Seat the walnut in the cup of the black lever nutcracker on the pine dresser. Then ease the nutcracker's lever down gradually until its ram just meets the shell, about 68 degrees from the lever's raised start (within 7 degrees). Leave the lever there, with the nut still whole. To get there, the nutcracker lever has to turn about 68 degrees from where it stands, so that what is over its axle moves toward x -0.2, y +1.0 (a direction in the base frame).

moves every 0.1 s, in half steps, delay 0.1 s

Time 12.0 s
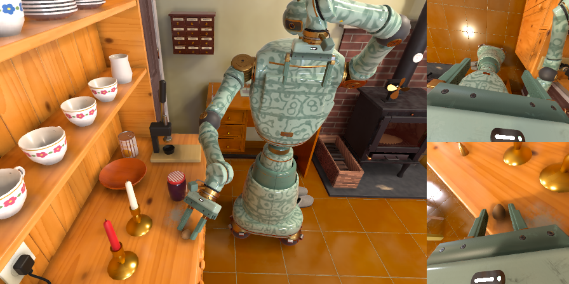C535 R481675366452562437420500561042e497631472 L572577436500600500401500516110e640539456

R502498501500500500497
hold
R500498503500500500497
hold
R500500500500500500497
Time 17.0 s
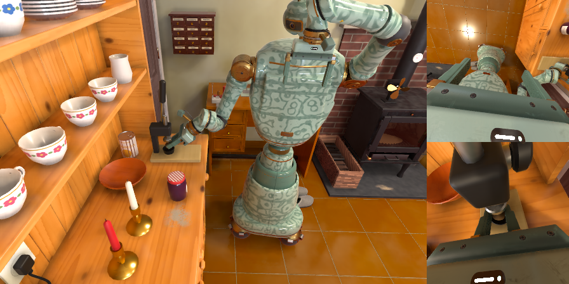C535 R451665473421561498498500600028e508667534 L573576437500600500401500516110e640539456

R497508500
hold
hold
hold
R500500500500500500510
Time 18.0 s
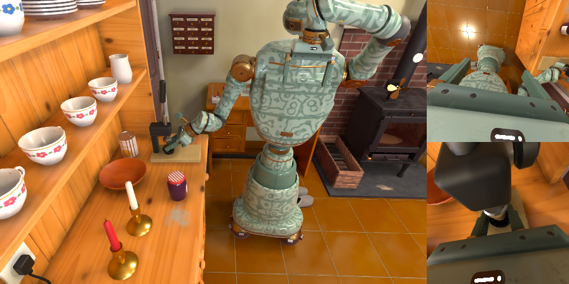C535 R449667473421562498498500600038e507667535 L572577437500600500401500516110e640539456

R538484503500500500511e523508490
R556482502e535512487
R567484501500500500512e548514483
R564486501e546512485
R553490503
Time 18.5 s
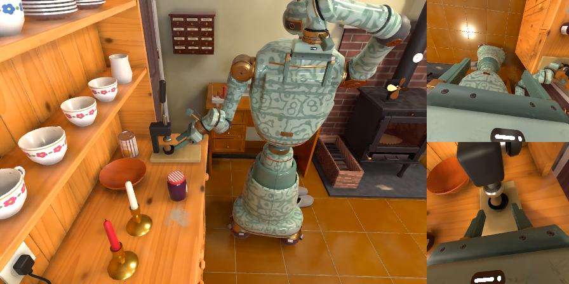C535 R464662473421562498498500600056e518670532 L572576436500600500401500516110e640539456

R530494503
hold
hold
hold
L502498501
R502492501e498494499 L502492501
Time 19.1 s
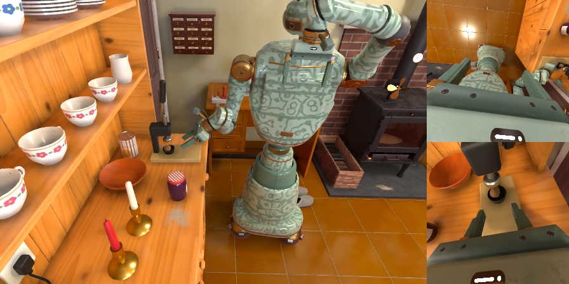C535 R468662473421562498498500600056e521671531 L572577436500600500401500516110e640539456

R502482501e498484499 L500482503e501482506
R500470500e500470500 L501470506e498470509
R499462502e499460502 L502460504e497462510
R500452503e501458498 L502452501e495458514
R502448501e503458492 L500446500e494456515
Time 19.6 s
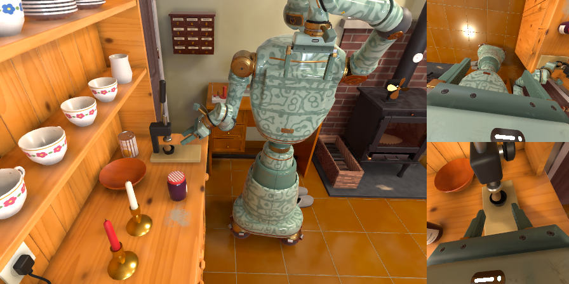C535 R468656473421562498498500600056e520665531 L572570437500600500401500516110e640533458

R500450500e502458494 L500450500e494456515
R500456500e500458500 L500456500e496458512
R500458500e499458502 L499458502e498460509
R502458501e499458502 L500458503e498460509
R502460501e499458504 L500460500e500460507
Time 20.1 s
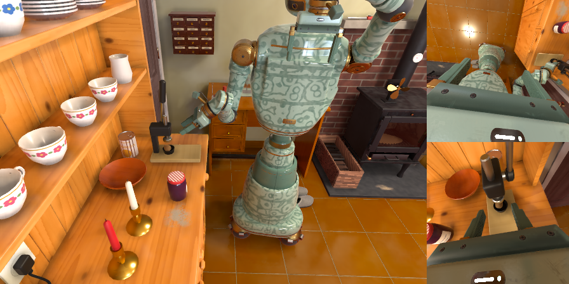C535 R468641473421562498498500600056e521651530 L572556437500600500401500516110e638519463

R500458500e502456501 L501458498e497458508
R499456502e500456500 L500456500e498458509
R500458500e499458502 L500458500e497460508
R500460500e499458502 L500460500e498460506
R500460500e499458502 L500460500e499460504
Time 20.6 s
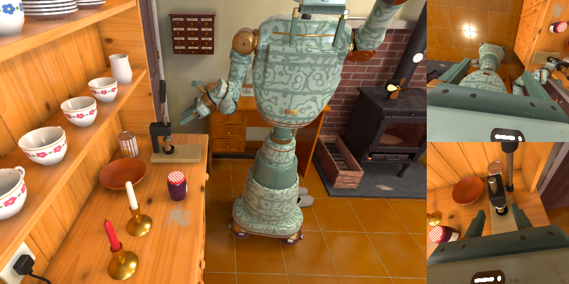C535 R468631473421562498498500600056e521641530 L572545437500600500401500516110e637510464

R502460501e499458502 L500460500e499460504
R502460501e499458502 L500460500e499460504
R500458500e499458502 L500458500e499460504
R500458500e499458502 L500458500e499460504
R500464500e498458506 L500464500e502462501
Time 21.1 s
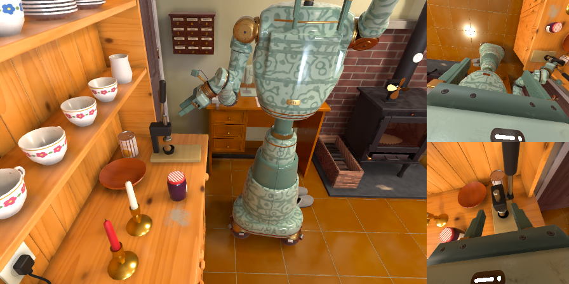C535 R468619473421562498498500600056e521627531 L572533437500600501401500516110e636497466

R499476502e497462510 L500476500e504468498
R499488502e497478508 L501488498e504480498
hold
hold
hold
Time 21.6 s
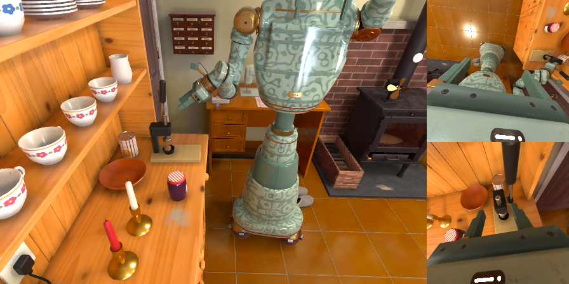C535 R468615473421562498498500600056e520622533 L572529436500600501401500516110e636492465

hold
hold
R497492508501500486500
R494486515500502470500
R491484518501502463500
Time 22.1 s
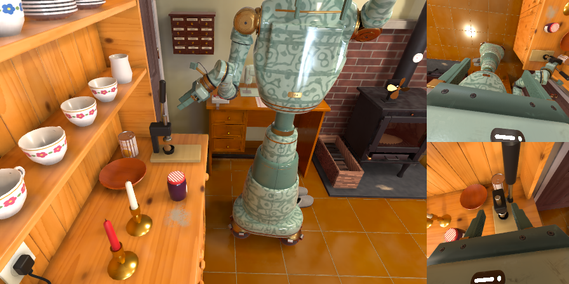C535 R467613474426567498498500600056e524622526 L572529437500600500401500516110e636492466

R491484518502500464500 L502498501
R493484520502500464500
R494484521501502463500e538454383
R496484519499502464500e529438379
R497482518501500466500e512426384
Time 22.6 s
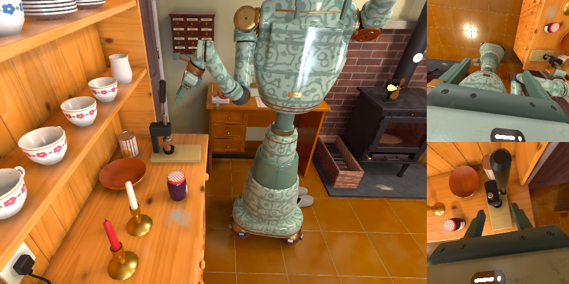C535 R465610479451587499498500600056e532616504 L572529437500600500401500516110e636492466

R495482516502500464500e496414392
R494482518502502464500e484404402
R496480519502502464500
R497480518501500466500
R499486512501500478500
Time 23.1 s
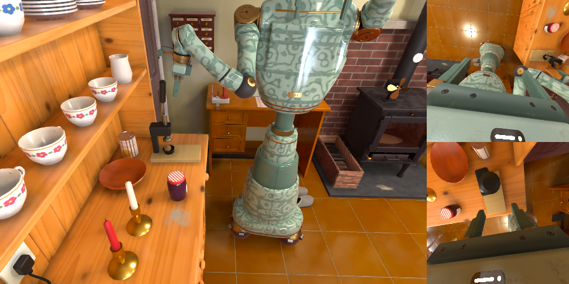C535 R463605483482598499498501600056e531592476 L572529437500600500401500516110e636492466

hold
hold
hold
hold
R483506500500500500493
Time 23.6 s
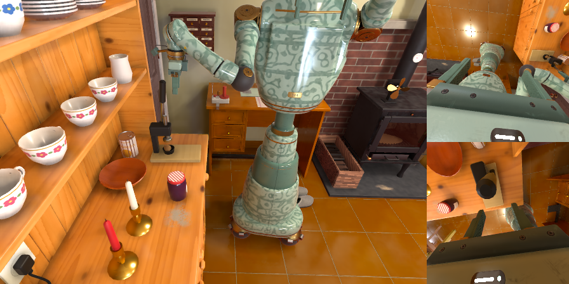C535 R463603484491600500498500600056e528585471 L572529437500600501401500516110e636492466

R464514498500500500485e472500504
R454518498e466498505
R453516499500502500493e467500507
R458516499e470500507
R466514499499500502500e476498505
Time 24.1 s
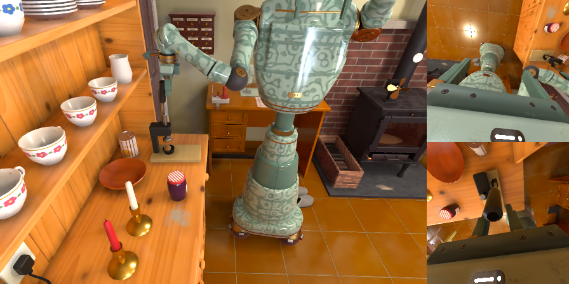C535 R454607484492600500498500600034e521585473 L572529437500600500401500516110e636492466

R480506500
R494500501
hold
hold
hold
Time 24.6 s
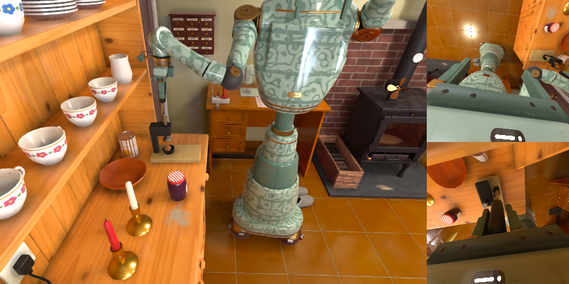C535 R449609483491600500498500600034e518584473 L572529437500600501401500516110e636492466

hold
R498500499
R498500499500500500497
hold
R499498502500500500497
hold
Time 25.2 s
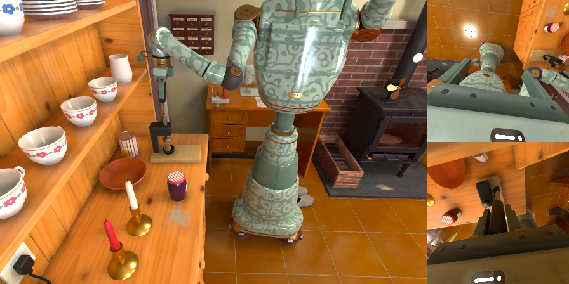C535 R449609483491600500498500600028e518584473 L572529437500600501401500516110e636492466

R500498500500500500497
hold
hold
Re496506505
Re493518512
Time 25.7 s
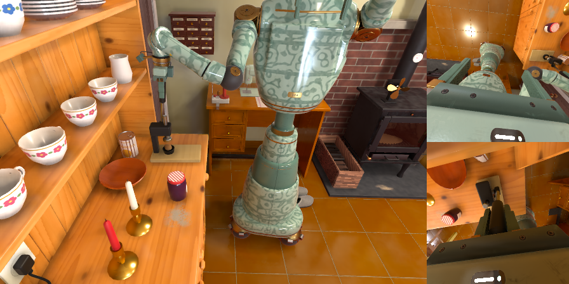C535 R449609483491600500498500600027e517585474 L572529437500600500401500516110e636492466

R499498502e491522516
Re490520517
R499498502500500503500
R502498501
R506498502501500508500
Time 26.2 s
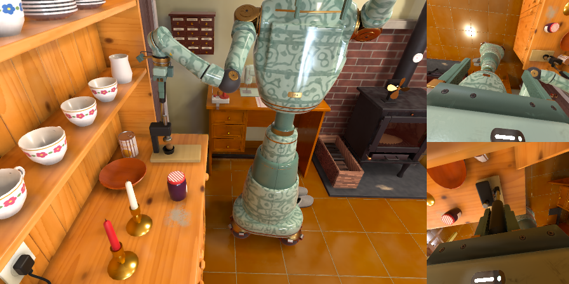C535 R449609483492600499498500600027e516589477 L572529437500600500401500516110e636492466

R512500501500500513500
R517500500501500516500
R522502501500500520500
R526504502502500524500e543558540
R529506502502500527500
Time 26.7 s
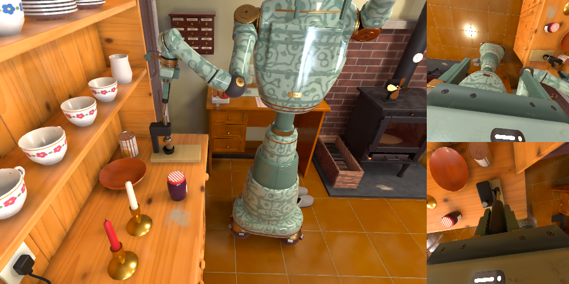C535 R454610483477597499498500600027e524598482 L572529436500600501401500516110e636492466

R532510501501500528500
R533512503501500531500
R534514501503500530500
R532516501501500528500
R530518500501500528500
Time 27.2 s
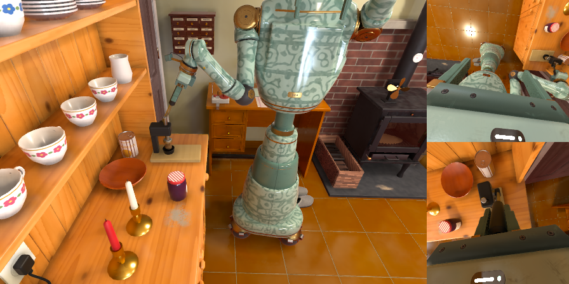C535 R462613483450586499499501600027e537616504 L572529437500600501401500516110e636492466

R530520500502500527500e518542606
R528522499502500527500e505532609
R526524499502500527500e503522602
R524526498501500526500e501512591
R522526497502500524500e497506580
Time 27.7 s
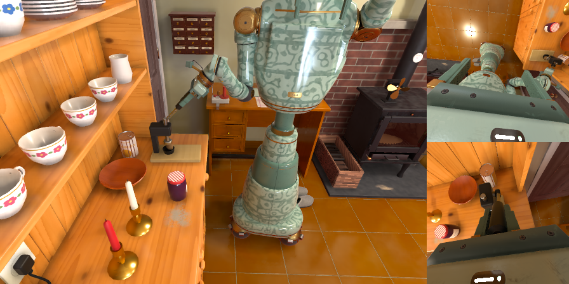C535 R469619484427569499499501600027e539624534 L572529437500600501401500516110e636492466

R520528497502500524500e495502569
R518528496502500521500e495498556
R515528496501500518500e493496545
R512526497501500518500
R511526496502500517500
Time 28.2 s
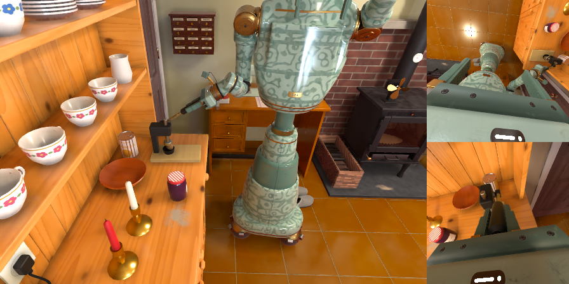C535 R474625484414551499499501600027e538623549 L572529437500600500401500516110e636492466

R508524496502500514500
R505520496500500513500
R504518495500500510500
R501516496501500508500
R501514496501500506500
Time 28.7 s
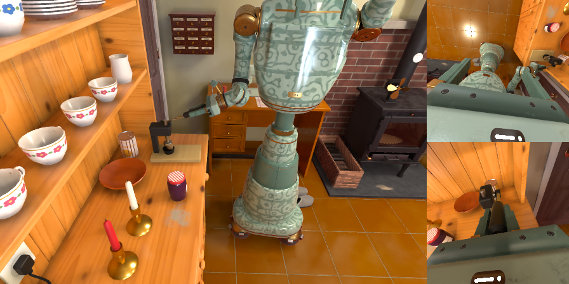C535 R477630484407537499499501600027e536622555 L572529437500600500401500516110e636492466

R498510496500500503500
hold
R496504495
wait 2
R496508495502500501496
R498510496500500503509
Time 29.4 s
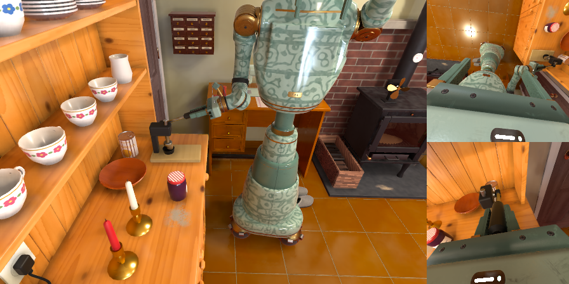C535 R477631484406534499499500600027e536622556 L572529437500600500401500516110e636492466

R496510495500500503500
R496510495500500503500
R496510495499500504500
R496508495500500503500
R496506495500500503500
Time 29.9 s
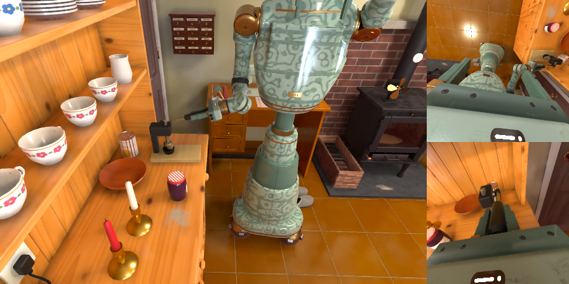C535 R478634484404529499499500600027e536622557 L573529437500600500401500516110e636492466

R494506495500500503500
R494504495500500503500
R494504495500500503500
hold
hold
